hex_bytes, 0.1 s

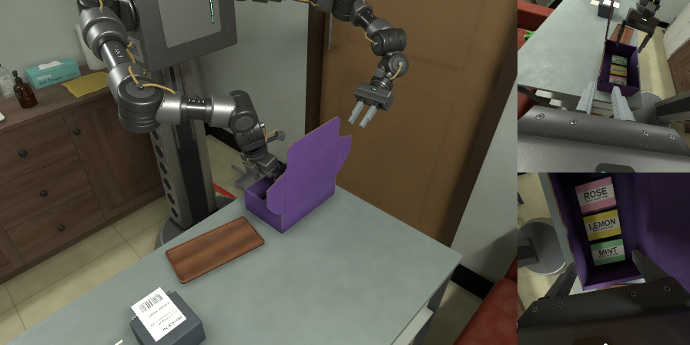R -5 722 886, 24 96 13, 69 -8 -72, 98. L 276 603 1022, -58 58 -57, -69 2 72, 30. Base. Camera 1609, -3 61 79, 100 5 0

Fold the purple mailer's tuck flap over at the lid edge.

8047F87ED8008008001BB800800800800800800B9D800800800
